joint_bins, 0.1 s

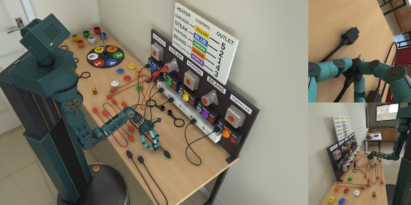R joints -60 -1 106 -34 -71 138, 407 201 49, 69 -49 -53, -28 -86 43, 17, tips 0 -22 152, 6 4 150, -18 10 152. Torso joints 675. Base. Camera 704 -571 1308, -25 63 -73, 92 38 1

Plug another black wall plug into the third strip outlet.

128 129 130 131 129 119 2 128 128 128 128 128 128 129 127 127 128 128 128 128
